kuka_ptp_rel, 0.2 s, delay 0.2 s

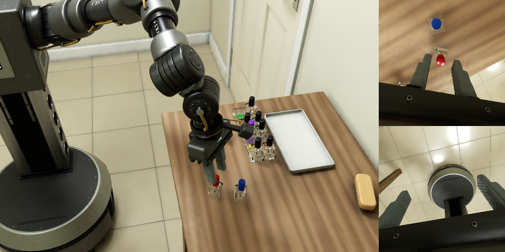R joints 143 -7 -129 87 -45 54 -172, 501 0 184, 0 0 -100, 0 -100 0, 110. L joints -50 136 27 66 -66 28 153, 580 608 85, 14 14 -98, 73 -68 0, 34. Torso joints 559. Camera 1128 455 789, -70 12 -70, 18 98 -2

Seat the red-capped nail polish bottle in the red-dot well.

R: PTP_REL {A1 0.05, A2 0.06, A3 0.06, A4 0.11, A5 0.00, A6 -0.06, A7 0.05}
L: PTP_REL {A1 -0.49, A2 -0.33, A3 0.14, A4 0.48, A5 0.37, A6 -0.67, A7 0.67}
